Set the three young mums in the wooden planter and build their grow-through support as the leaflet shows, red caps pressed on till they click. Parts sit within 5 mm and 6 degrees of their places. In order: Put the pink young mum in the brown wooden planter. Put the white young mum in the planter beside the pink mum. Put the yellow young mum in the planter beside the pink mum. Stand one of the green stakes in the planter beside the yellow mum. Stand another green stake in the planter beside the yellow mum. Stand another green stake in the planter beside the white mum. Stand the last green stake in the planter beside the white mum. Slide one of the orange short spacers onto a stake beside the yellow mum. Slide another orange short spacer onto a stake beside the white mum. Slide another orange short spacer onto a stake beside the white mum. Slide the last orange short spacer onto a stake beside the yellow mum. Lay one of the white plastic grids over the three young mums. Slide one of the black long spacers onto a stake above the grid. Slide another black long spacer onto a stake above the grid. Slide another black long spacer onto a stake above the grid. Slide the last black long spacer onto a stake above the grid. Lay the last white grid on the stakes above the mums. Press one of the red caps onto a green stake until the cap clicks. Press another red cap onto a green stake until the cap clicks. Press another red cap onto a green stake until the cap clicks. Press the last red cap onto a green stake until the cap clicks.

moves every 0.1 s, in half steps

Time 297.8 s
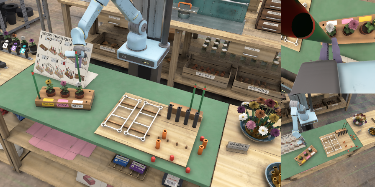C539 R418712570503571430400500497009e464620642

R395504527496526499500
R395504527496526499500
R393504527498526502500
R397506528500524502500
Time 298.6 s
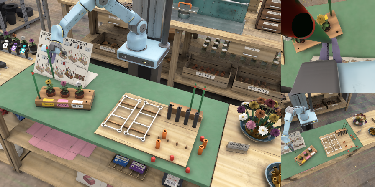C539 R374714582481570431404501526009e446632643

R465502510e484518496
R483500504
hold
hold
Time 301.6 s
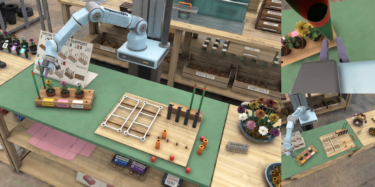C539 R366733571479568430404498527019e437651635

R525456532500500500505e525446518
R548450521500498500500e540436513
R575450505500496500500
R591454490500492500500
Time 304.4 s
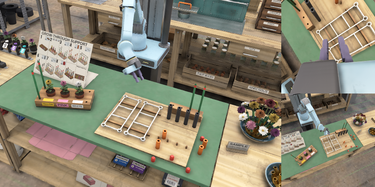C539 R517711542550570448428499430024e495620628

R608512486500476498500
R610514486498476498500
R607516488498476498500e544528469
R607518488498476498500
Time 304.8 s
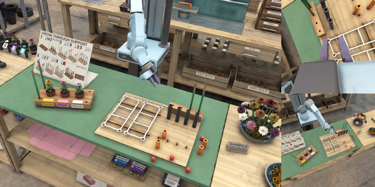C539 R540715539559569458442500418024e504625621

R609520490498476500500
R607522490500478500500
R605524491500482498500
R598526492500486498500
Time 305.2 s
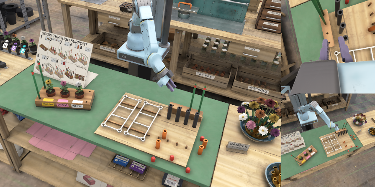C539 R564719537566568468457500410024e514633615

R586524493500492500500
R561516495500496500500
R538510496
R515504497
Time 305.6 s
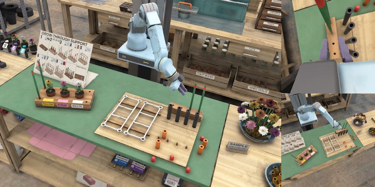C539 R578723535567568472461501408024e522639611

R506502499
hold
R500500500
Re507498504
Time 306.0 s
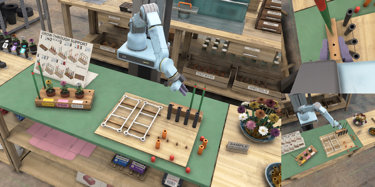C539 R579724535567568471461500408024e522640611

hold
hold
hold
R507506497
R516514493
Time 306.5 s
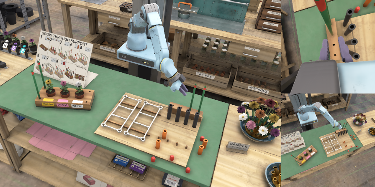C539 R579724535567568471461500408024e523640611

R529526488
R538534484498500502500
R538536484
R532532485500500500500
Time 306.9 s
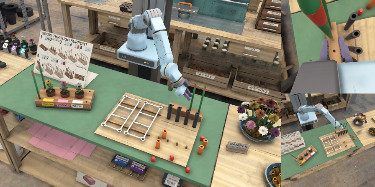C539 R587731532567568471461499408024e528647608

R521522488
R510514490
R503504495
R500502498
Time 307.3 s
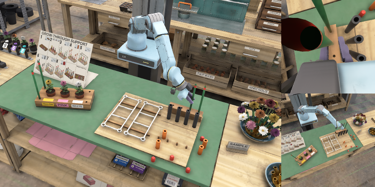C539 R590734530567568471461500408024e531651606

R500502500500500500476
hold
hold
hold
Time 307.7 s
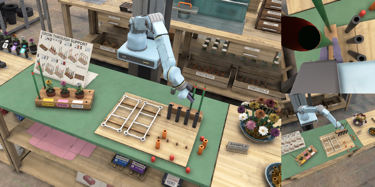C539 R590734530567568471461500408010e531651606

hold
hold
R500498500
R500490500
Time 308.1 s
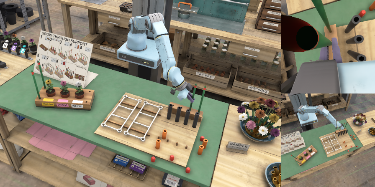C539 R590734530567568471461500408009e531651606

R500480500
R500462500
R500448498
R498442498
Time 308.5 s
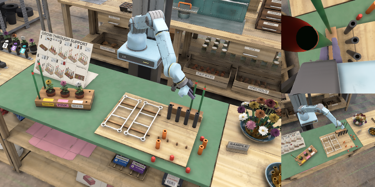C539 R590726530567568471461500408009e531647609

R498446500
R498460500
R500476500
R502490500
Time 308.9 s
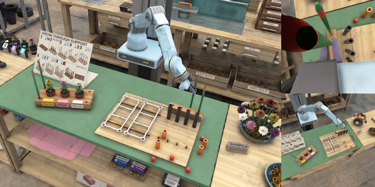C539 R589718530567568471461500408009e531642612

hold
hold
hold
R492492500
R479482503500502500500e493482511
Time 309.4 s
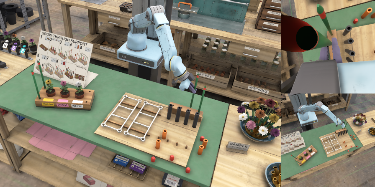C539 R589717530567568471461500408009e531642612

R454468506500508500500e481464518
R432462509500514500500e468450525
R410464508500522500500e460444532
R400470508502532502500e459444538
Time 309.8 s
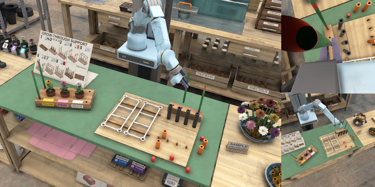C539 R575710531564568464451500413009e525632617

R394476507502536502500e460448540
R390480508502538502500
R390484508502538502500
R388486507502538502500
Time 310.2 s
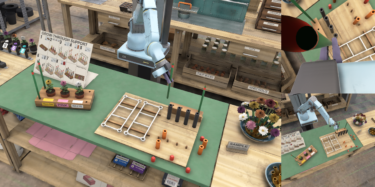C539 R551705533550569448429499430009e516622626

R390490506502536500500
R390492506504536501500
R390490508503538503500e482478525
R387490509502538502500e484480525
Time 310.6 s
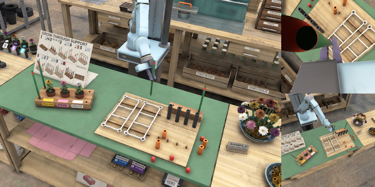C539 R527702535533571438412500453009e510616631

R389494510500538500500e481484520
R387494509500538500500
R390494508500538500500
R391496510500538500500
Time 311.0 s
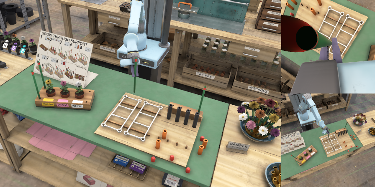C539 R502701537514571431402500480009e505613635

R393496510498536500500
R391498512498538502500
R393500512498538502500
R393502512498538500500
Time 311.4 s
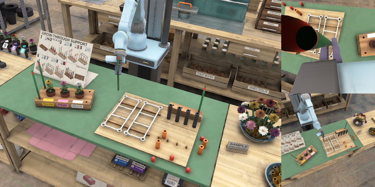C539 R478700540494570429400500508009e502613636

R394504515500538500500
R394508517500538502500
R397516522498538502500
R402528527498536502500
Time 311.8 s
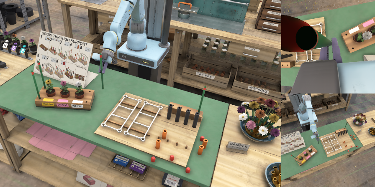C539 R455703544474569433407500536009e502615632

R417542532500528500500
R437550535500520500500
R463544528500512500500
R483532519e511520480
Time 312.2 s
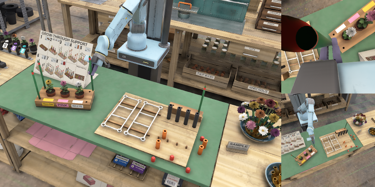C539 R441712551464569437414500550009e506623624

R493516511e502510490
Re501504496
hold
R500502500
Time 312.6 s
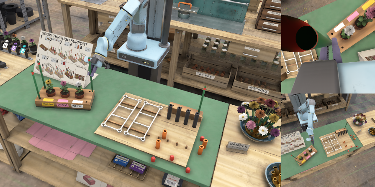C539 R440714552463569438414500551009e507624622

hold
R500500500
hold
hold
R496504491
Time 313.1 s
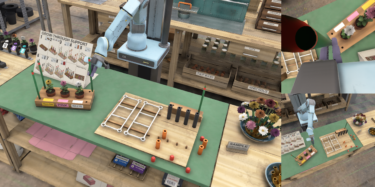C539 R440714552463569438414500551009e507624622

R488510479500502502500e487512487
R479516465e478524479
R475520455500500502500e473532473
R473524455e474534471
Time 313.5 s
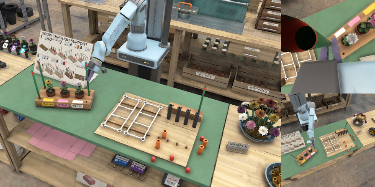C539 R436718544462569438414499551009e502629618

R478524462e477532474
R485524476e489530477
R492526488e501526480
R499528496e508526481
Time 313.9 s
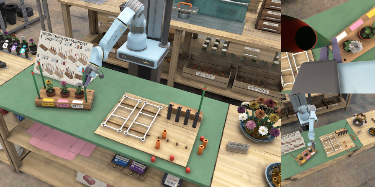C539 R433724540462568438414499551009e499635613

R500530498e511528480
R500536500e511530478
R500540500e512534476
R500534500e510530482
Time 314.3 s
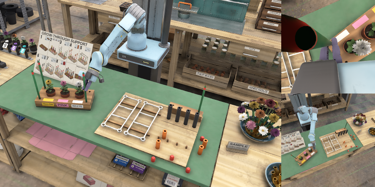C539 R433732539462569438414499551009e502642608

R500524500500500502510e507520487
Re503508495
hold
hold
hold
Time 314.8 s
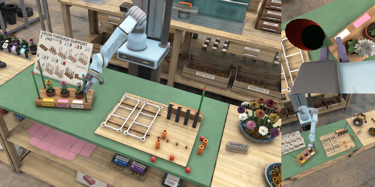C539 R433734539462568438414499551019e503645607

hold
R507492506
R517482514
R529466527
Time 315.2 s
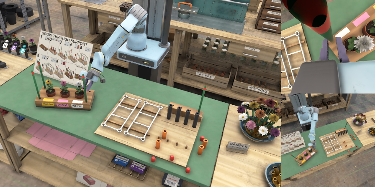C539 R435731542462568438414499551019e504643608

R539456534500496500505
R564454527500488500500
R585460513500480500500
R601470498500472500500e535458537
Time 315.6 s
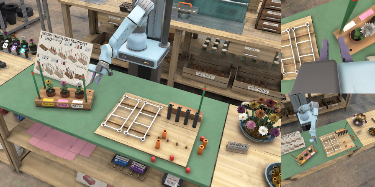C539 R451722546469568434409499541024e513632615

R605478489500466500500
R604486483500464498500
R607492479500462498500
R607494479500462500500
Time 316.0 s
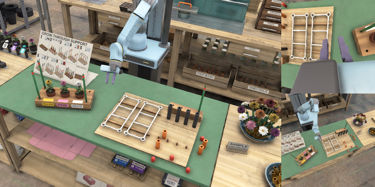C539 R474719542488568428401499515024e519627621

R609494480500462500500e513488515
R609498480500462500500e509490512
R607498481500462500500
R607500481500464500500
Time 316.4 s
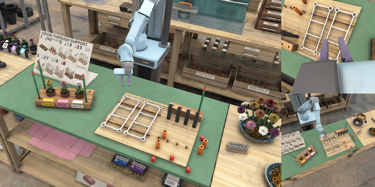C539 R498718538509568427401499487024e522625623

R609500482500464498500
R608502484500462498500
R608504486500462500500
R607504488500462500500
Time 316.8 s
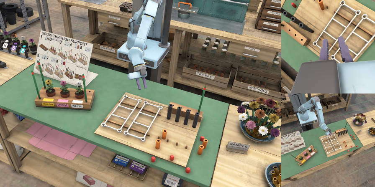C539 R522719534529568433409499460024e526626623

R607504488500464498500
R605506489500464498500
R607506490500462500500
R605504491500462500500
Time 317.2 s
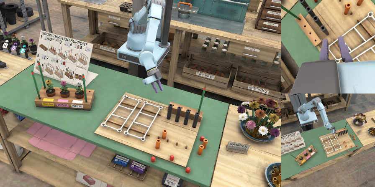C539 R545720532547569444423499436024e530630621

R608506494500462498500
R606506495500464500500
R603506497500464500500
R605506497500464498500
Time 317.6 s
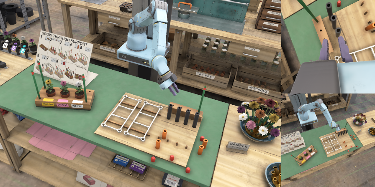C539 R568722531560569459444500417024e535636617

R605508499500466498500
R600508502500474500500e542538489
R588506502498482500500e542534495
R566504501498490500500
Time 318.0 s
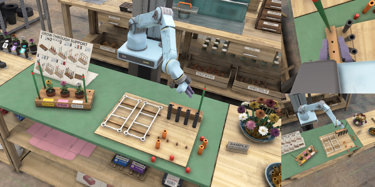C539 R589723531567568471460500408024e543645614

R539502499
R516500500
hold
R500500500
hold
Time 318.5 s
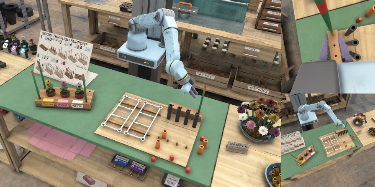C539 R592724531567568471461500408024e545647614

hold
hold
R507506495
R514514493
R525526487
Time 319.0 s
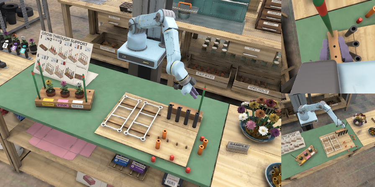C539 R594725530567568471461500408024e546648614

R535536483500500502500
R537538482
R530530484
R519520488
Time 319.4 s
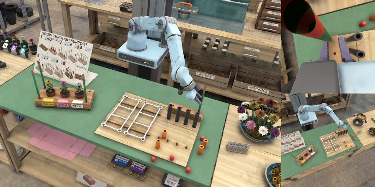C539 R601732526567569471461499408024e550658611

R510514492
R503506495
R500502498
hold
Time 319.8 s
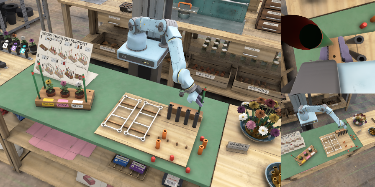C539 R602734525567569471461499408024e551660610

R500500500500500500476
hold
hold
hold
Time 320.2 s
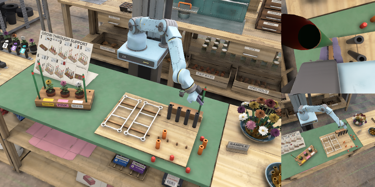C539 R602734525567569471461499408010e551661610

hold
hold
R500498500
R500490500
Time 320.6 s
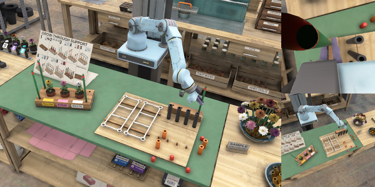C539 R602734525567569471461499408009e551660610

R500478500
R500462500
R500450500
R500442500e505474513
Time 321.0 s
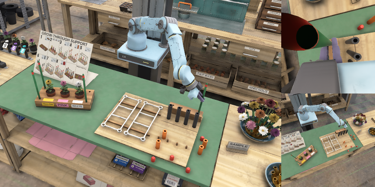C539 R602726525567569471461499408009e550656612

R500446500
R500460500
R500476500
R500490500
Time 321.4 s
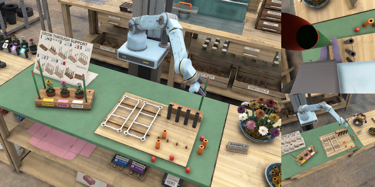C539 R602717525567569471461499408009e551652614

hold
hold
hold
R489496502
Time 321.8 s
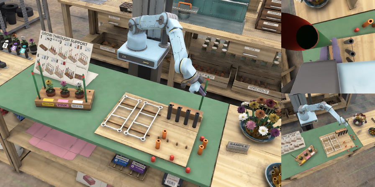C539 R602717525567569471461499408009e551652614

R474492504
R449484509500506500500
R427480512500512500500
R407474514500520500500e468438525
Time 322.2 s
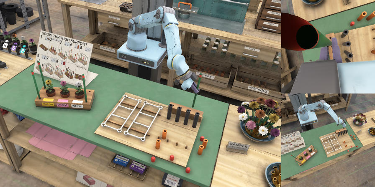C539 R589713527565568466455499411009e546644616

R398474514502528500500
R396476515502534500500
R394476517500536502500
R393478521502536502500
